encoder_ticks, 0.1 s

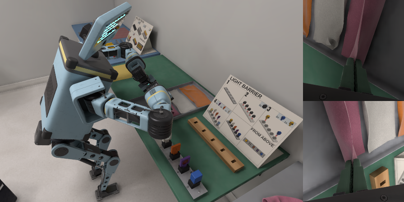R joints 127 61 -104 134 -125 74 -11, 486 -250 67, 51 -1 -86, 86 1 51, 2. L joints 119 7 -94 108 -125 94 13, 485 -43 68, 53 1 -85, -85 -2 -53, 2. Torso joints 351. Base. Camera -5 -992 830, 35 70 -62, 90 -45 0
3491,2741,862,3569,625,2895,1924,2,3398,2123,975,3279,626,3117,2194,2,351,0,0,2048

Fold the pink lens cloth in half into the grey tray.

3475,2748,856,3592,606,2901,1941,0,3383,2123,967,3300,618,3120,2217,0,350,0,0,2048
